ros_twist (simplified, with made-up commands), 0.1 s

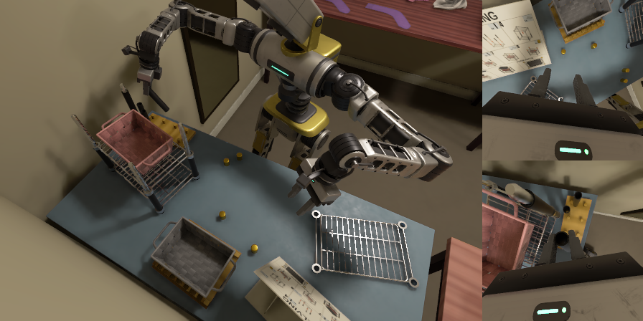R 429 -391 288, 23 -25 -94, -76 -64 -2, 24. L 418 334 329, 38 -17 -91, -43 -91 -1, 44. Base. Camera 733 463 986, -38 -42 -82, -71 70 -2

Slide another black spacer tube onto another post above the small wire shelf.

right_twist: {linear: {x: 0.110, y: 0.182, z: 0.149}, angular: {x: 0.36, y: -0.03, z: 0.53}}
right_gripper: {position: 0.020}
left_twist: {linear: {x: 0.000, y: 0.000, z: 0.000}, angular: {x: 0.00, y: 0.00, z: 0.00}}
left_gripper: {position: 0.044}
cmd_vel: {linear: {x: 0.000, y: 0.000}, angular: {z: 0.00}}
